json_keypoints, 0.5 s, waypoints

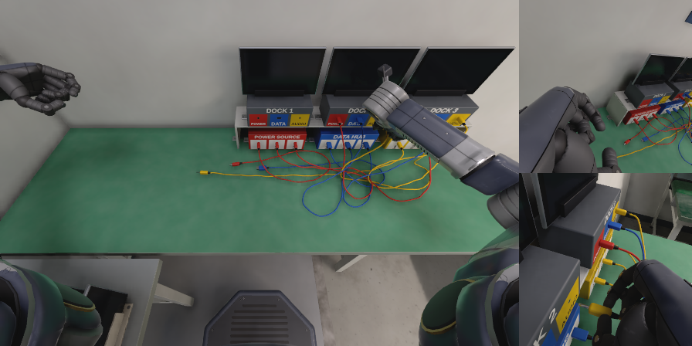R 614 -391 945, 47 -1 -88, -2 -100 0, 1, tips 17 35 106, 18 58 108, 6 45 63, -10 43 56, -22 42 51. L 479 385 1139, -16 -82 -56, -98 19 1, 12, tips 18 -28 107, 17 -66 108, 6 -43 74, -10 -40 66, -21 -39 59. Base. Head 0 54. Camera 108 1 1406, 59 0 -81, 0 -100 0
{"right": {"points": [557.4, -389.3, 1051.4, 613.9, -380.4, 945.4, 613.4, -401.6, 945.4], "thumb": [17.4, 35.4, 105.8], "index": [18.4, 58.3, 107.7], "middle": [6.5, 45.1, 62.6], "ring": [-9.9, 42.9, 55.8], "little": [-22.1, 41.6, 50.8]}, "left": {"points": [498.5, 483.3, 1206.2, 463.9, 388.5, 1139.5, 495.0, 382.5, 1139.3], "thumb": [17.7, -27.9, 106.8], "index": [17.4, -65.8, 107.8], "middle": [6.3, -43.5, 74.0], "ring": [-10.2, -39.7, 65.8], "little": [-21.5, -39.1, 59.4]}, "base": [0.0, 0.0, 0.000], "head": [0.002, 0.942]}

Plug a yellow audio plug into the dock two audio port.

{"right": {"points": [565.9, -388.6, 1052.1, 620.8, -381.2, 945.2, 620.0, -401.2, 945.2], "thumb": [18.4, 46.9, 99.1], "index": [20.3, 46.3, 100.8], "middle": [6.5, 44.3, 63.1], "ring": [-9.9, 43.1, 55.7], "little": [-21.7, 41.7, 50.7]}, "left": {"points": [497.9, 483.0, 1206.5, 463.3, 388.2, 1139.7, 494.4, 382.2, 1139.5], "thumb": [17.7, -28.0, 107.3], "index": [17.9, -66.1, 107.8], "middle": [6.3, -43.6, 74.3], "ring": [-10.4, -39.8, 66.0], "little": [-21.0, -39.6, 58.5]}, "base": [0.2, 0.1, 0.001], "head": [-0.001, 0.940]}
